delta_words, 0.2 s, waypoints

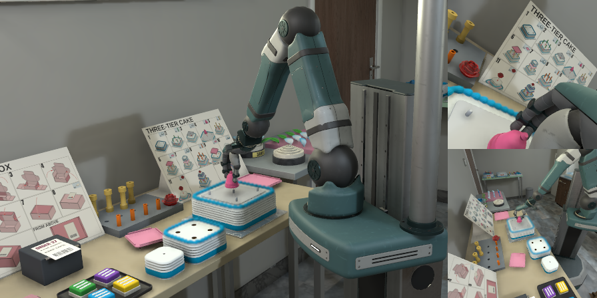R 0 511 1623, -6 99 13, -45 -14 88, 25, tips 15 26 125, 24 65 126, 6 65 126. Base. Camera 1413, -1 25 97, 100 5 0

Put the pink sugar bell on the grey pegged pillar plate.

R right 8 down 2 near 2 cw 1 close 15t501506499i499496499m500497499 B500500500
